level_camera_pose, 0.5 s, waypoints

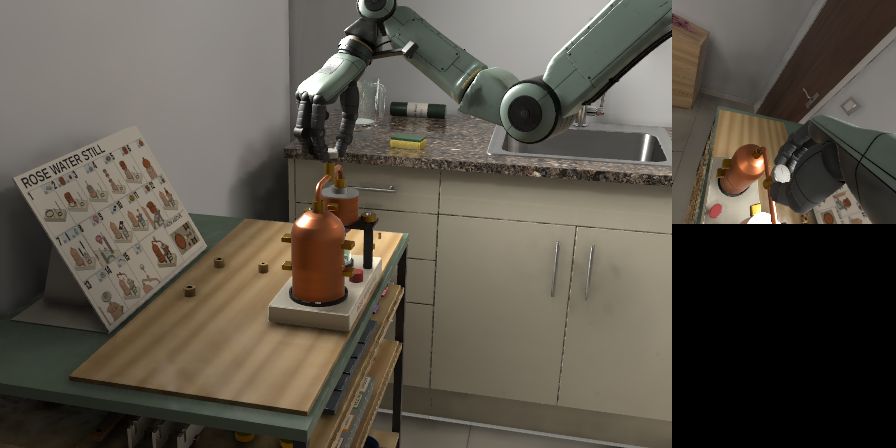R -9 354 1393, -1 100 -2, -78 -2 -63, 24, tips 19 34 149, 31 77 150, 9 78 150, -14 52 67. Base. Camera 1504, 0 33 94, 100 -1 0
R498588598499600498422498437024t500500500i500500500m500500500r500500500 B500500500

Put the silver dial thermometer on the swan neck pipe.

R498589598499600498422498437026t500499500i500501500m500501500
